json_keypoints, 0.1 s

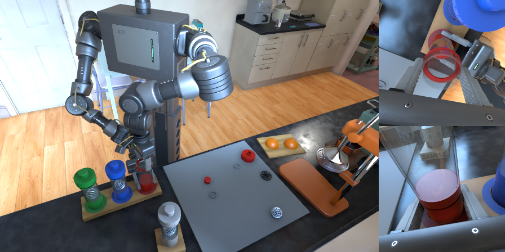R 480 198 42, 65 68 -34, 72 -69 0, 56. L 480 197 185, 0 0 -100, -55 -84 0, 60. Base. Camera 945 514 835, -73 -22 -65, -34 94 5
{"right": {"points": [402.1, 116.7, 83.0, 453.0, 224.1, 41.6, 507.6, 171.4, 41.7]}, "left": {"points": [479.6, 197.8, 304.9, 457.7, 163.9, 185.0, 501.3, 231.0, 184.8]}, "base": [0.0, 0.0, 0.000]}

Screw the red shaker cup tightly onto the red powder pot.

{"right": {"points": [402.2, 116.8, 82.7, 456.5, 220.9, 41.4, 504.1, 175.1, 41.4]}, "left": {"points": [479.8, 197.9, 302.9, 447.5, 179.0, 183.0, 511.6, 216.2, 182.8]}}
